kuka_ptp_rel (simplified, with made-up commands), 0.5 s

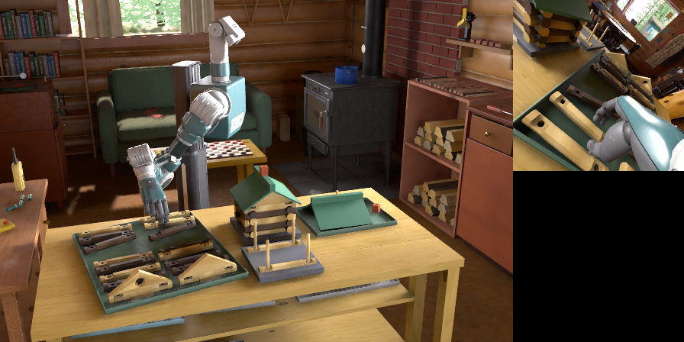R joints -37 2 97 128 62 -90 -21, 30 -523 34, 0 1 -100, 74 -67 0, 33, tips 15 23 124, 24 71 125, 6 71 125, -10 40 66, -21 39 60. Torso joints 629. Base. Camera 910 -2020 810, -32 89 -34, 94 33 -2

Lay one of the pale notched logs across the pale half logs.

PTP_REL {A1 1.91, A2 0.35, A3 -2.12, A4 8.05, A5 -6.59, A6 -2.87, A7 12.75}
GRIP(25.8)
SET_thumb({thumb_x 0.5, thumb_y 2.3, thumb_z -0.2})
SET_index({index_x 0.5, index_y -2.0, index_z -0.5})
SET_middle({middle_x 0.0, middle_y -2.5, middle_z -0.5})
SET_ring({ring_x 0.1, ring_y 0.2, ring_z -1.7})
SET_little({little_x 0.9, little_y 0.0, little_z 0.5})
